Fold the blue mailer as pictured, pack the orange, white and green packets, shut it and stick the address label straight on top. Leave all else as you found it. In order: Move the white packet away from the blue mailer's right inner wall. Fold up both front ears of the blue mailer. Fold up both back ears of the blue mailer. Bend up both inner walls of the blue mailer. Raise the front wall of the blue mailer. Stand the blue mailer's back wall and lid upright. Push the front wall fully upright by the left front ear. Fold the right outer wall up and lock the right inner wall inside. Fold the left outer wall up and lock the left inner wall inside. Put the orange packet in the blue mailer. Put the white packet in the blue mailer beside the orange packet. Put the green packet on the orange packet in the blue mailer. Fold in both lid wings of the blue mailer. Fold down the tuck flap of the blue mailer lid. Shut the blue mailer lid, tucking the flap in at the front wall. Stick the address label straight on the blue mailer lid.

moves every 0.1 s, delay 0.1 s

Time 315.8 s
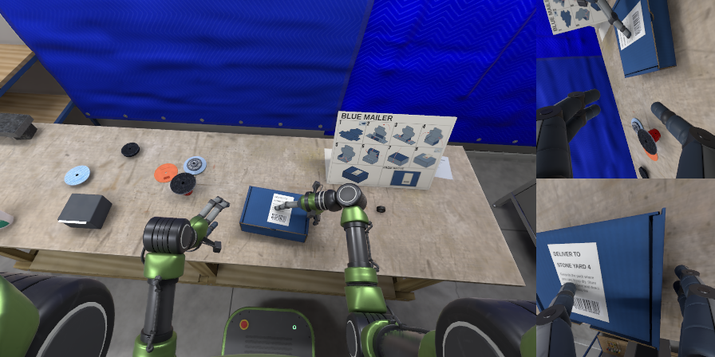C557 R524706345470595511593532483126t500423645i512574647m488574647e553657250 L461670329539557572461581457069t500544644i512458645m488458645e440651215 E503557

R493494467
R493501467t500501500
R495508478t500499499
R498510490
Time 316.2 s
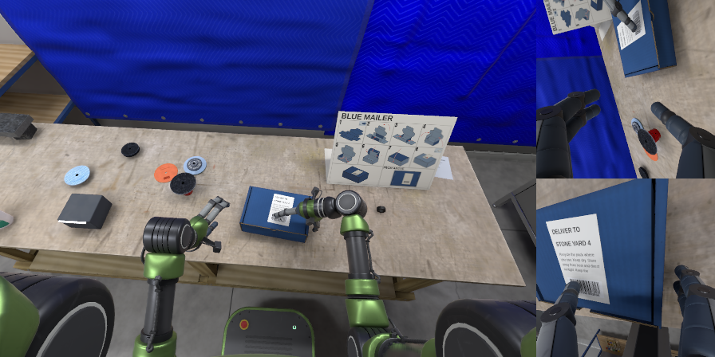C557 R523706337471595511594531482126t500426646i512574647m488574647e553657242 L461670329539557572461581457069t500544644i512458645m488458645e440651215 E503557

R499509497
hold
R500503499t500502501
R500497499t500504502
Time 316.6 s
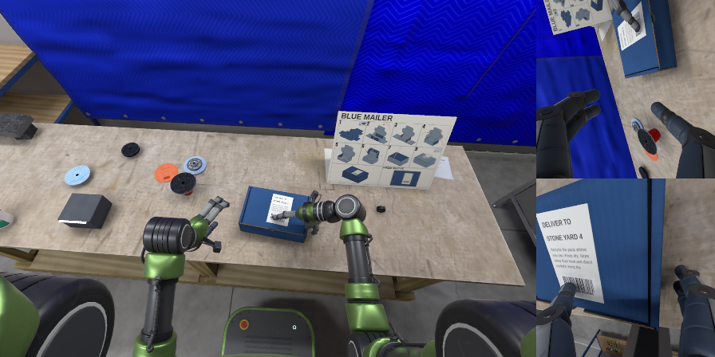C557 R522707337470595512593532483126t500422644i512574647m488574647e552657241 L461670329539557572461581457069t500544644i512458645m488458645e440651215 E503557

R503492498t500505502
R516490495t500505502
R530493492t500504502
R530500493t500501501
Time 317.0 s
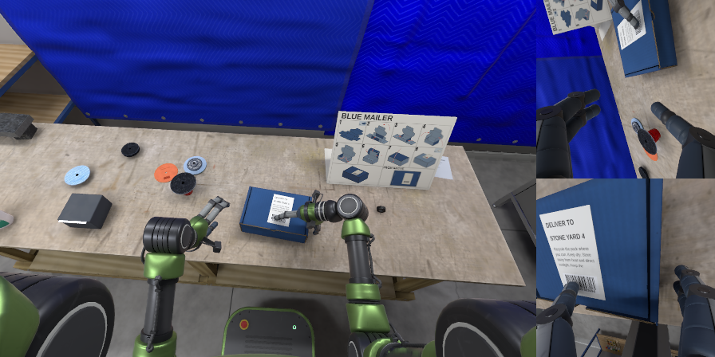C557 R526705335471595511593531483126t500426646i512574647m488574647e552657240 L461670329539557572461581457069t500544644i512458645m488458645e440651215 E503557

R520507495t500499500 L500499499
R509510497
R503509499t500499499
R501506499
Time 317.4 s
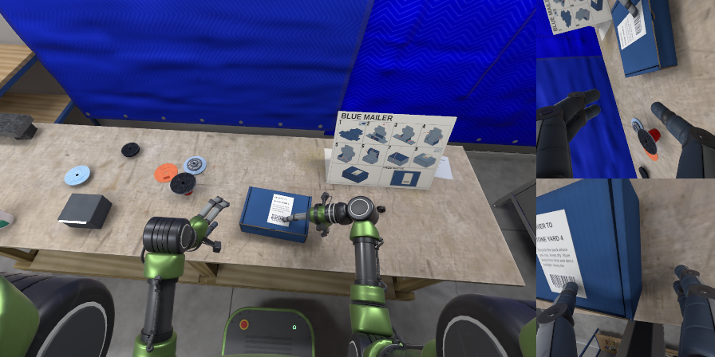C557 R531707334470595511593532483126t500422645i512574647m488574647e552657240 L461670329539557572461581457069t500544644i512458645m488458645e440651215 E503557

R500503499t500503501
R499497499
R500491502t500505502
R504489517t500506503
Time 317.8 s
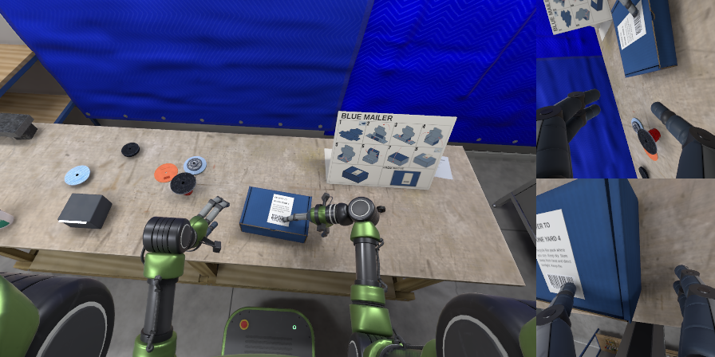C557 R531707334470595511593532483126t500422644i512574647m488574647e552657240 L461670329539557572461581457069t500544644i512458645m488458645e440651215 E503557

R508490532t500505502
R508498532t500501501
R506506521t500499500
R503510509t500498499
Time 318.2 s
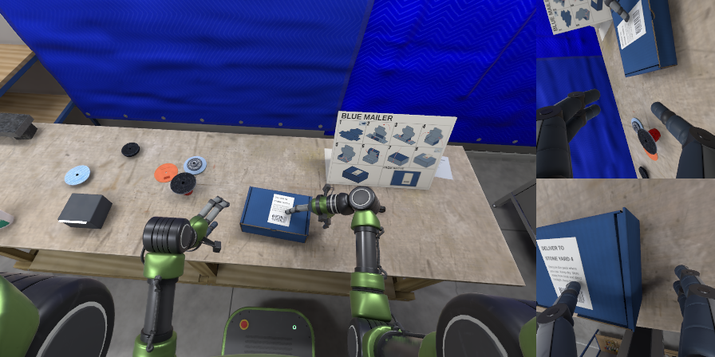C557 R533705342471595511593531483126t500427646i512574647m488574647e553657247 L461670329539557572461581457069t500544644i512458645m488458645e440651215 E503557

R501509502
hold
R500502498
R499496499t500504502
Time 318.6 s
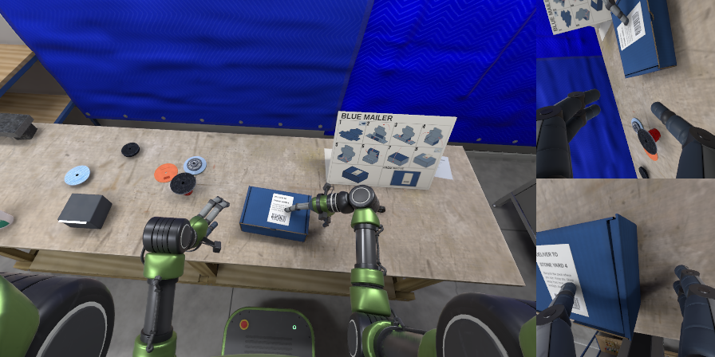C557 R533707344470595511593532483126t500422644i512574647m488574647e553657250 L461670329539557572461581457069t500544644i512458645m488458645e440651215 E503557

R499491499
R499491499t500505502
hold
Rt500501500
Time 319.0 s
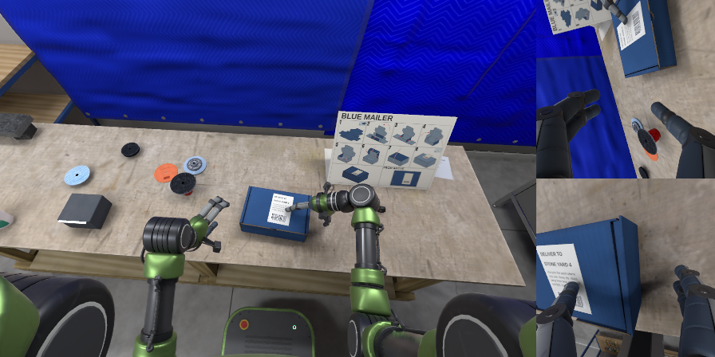C557 R533705344471595511593531482126t500426646i512574647m488574647e553657249 L461670329539557572461581457069t500544644i512458645m488458645e440651215 E503557

Rt500499500
hold
Rt500499500
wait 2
R500499500
hold
L500499498
hold
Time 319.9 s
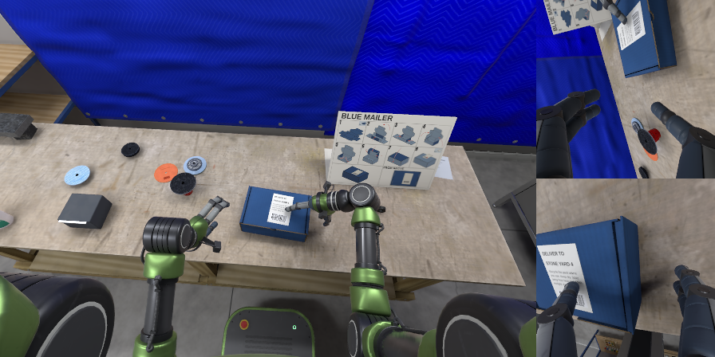C557 R533705344471595511594531483126t500425646i512574647m488574647e553657249 L461670329539557572461581457069t500544644i512458645m488458645e440651215 E503557

hold
R503483498
R506468497
R516457494
R524456491
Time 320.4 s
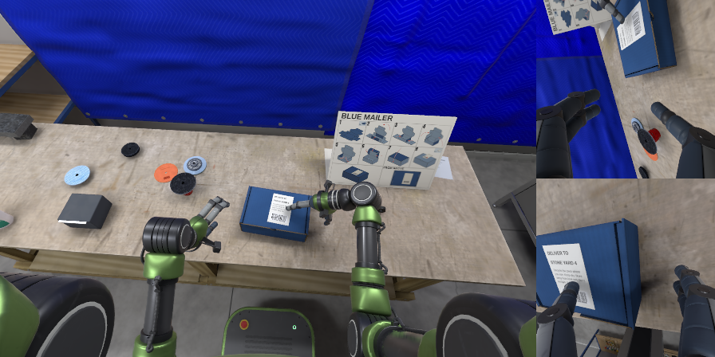C557 R534701344471595511594531482126t500425646i512574647m488574647e553657249 L461670329539557572461581457069t500544644i512458645m488458645e440651215 E503557

R532457488
R535459486
R537460486
R535462486
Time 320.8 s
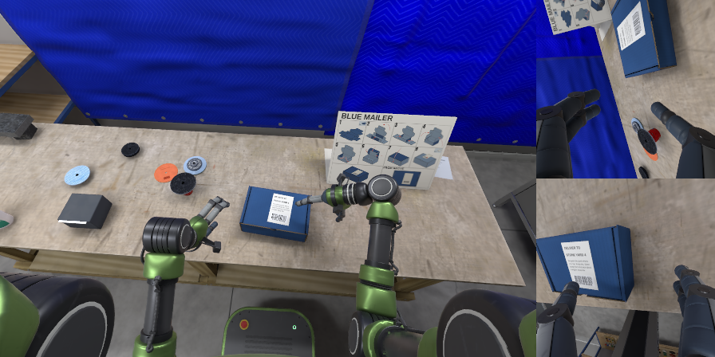C557 R542688341471595511593531482126t500425646i512574647m488574647e554657249 L461670329539557572461581457069t500544644i512458645m488458645e440651215 E503557

R526472489
R515483493
hold
hold
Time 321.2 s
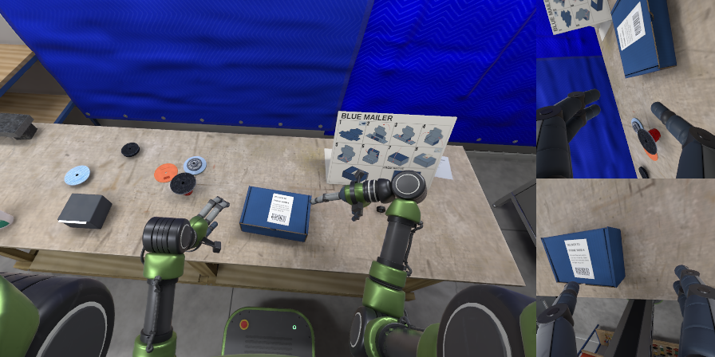C557 R551678337471595511593531482126t500425646i512574647m488574647e555657251 L461670329539557572461581457069t500544644i512458645m488458645e440651215 E503557

hold
hold
hold
hold
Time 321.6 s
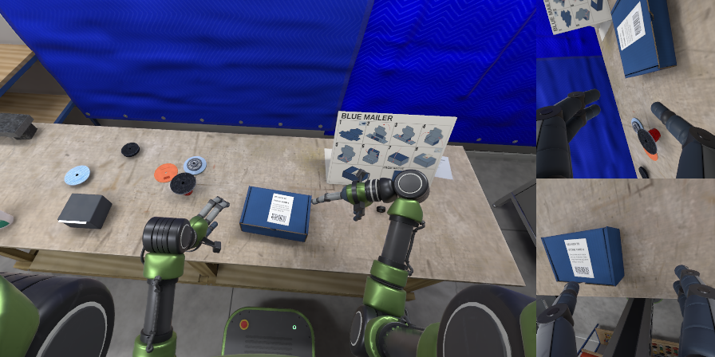C557 R552678337471595511594531482126t500425646i512574647m488574647e555657251 L461670329539557572461581457069t500544644i512458645m488458645e440651215 E503557

hold
hold
hold
hold
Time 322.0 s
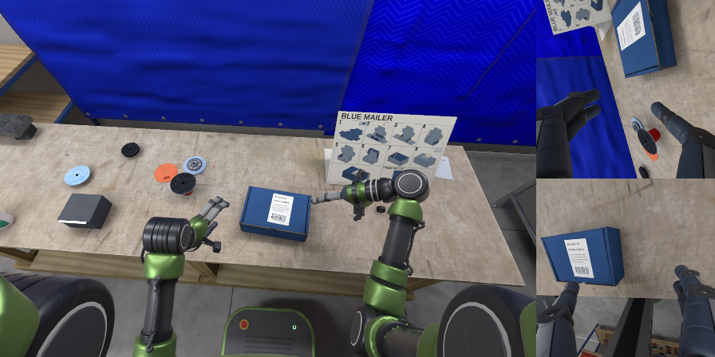C557 R552678337471595511594531482126t500425646i512574647m488574647e555657251 L461670329539557572461581457069t500544644i512458645m488458645e440651215 E503557

hold
hold
hold
hold
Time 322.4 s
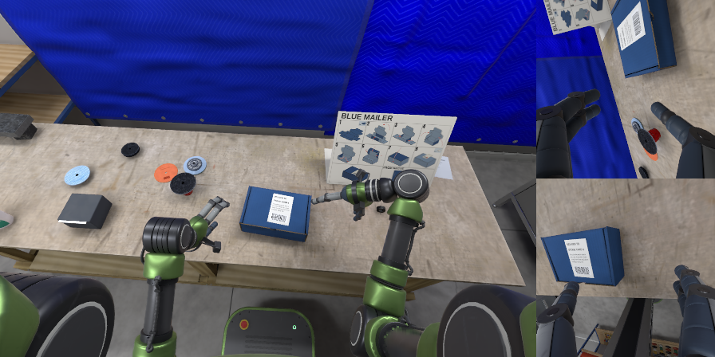C557 R552678337471595511594531482126t500425646i512574647m488574647e555657251 L461670329539557572461581457069t500544644i512458645m488458645e440651215 E503557

done
